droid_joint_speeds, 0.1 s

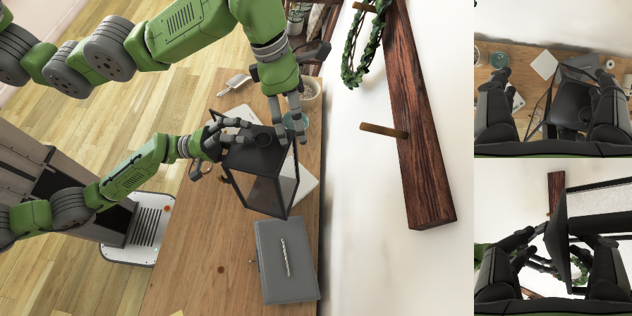R joints -35 4 46 64 73 42 71, 690 50 441, 92 -6 38, 38 -2 -93, 52, tips 18 -36 147, 18 32 146, -18 35 146, -18 -37 147. L joints -5 83 22 18 140 124 -125, 774 118 468, 38 -9 -92, 0 -99 10, 126, tips 18 74 147, 18 -74 147, -18 -74 147, -18 74 147. Torso joints 783. Camera 713 -211 874, -10 45 -89, 99 13 -4

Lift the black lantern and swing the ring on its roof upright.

[0.02, -0.05, 0.08, -0.18, -0.42, -0.01, 0.41, 0.61, 0.000, 0.000, 0.000, 0.000, 0.000, 0.000, 0.000, 0.000, 0.000, 0.000, 0.000, 0.000, -0.02, -0.25, 0.09, 0.33, -0.19, 0.29, -0.16, 0.00, 0.000, 0.000, 0.000, 0.000, 0.000, 0.000, 0.000, 0.000, 0.000, 0.000, 0.000, 0.000, 0.007]
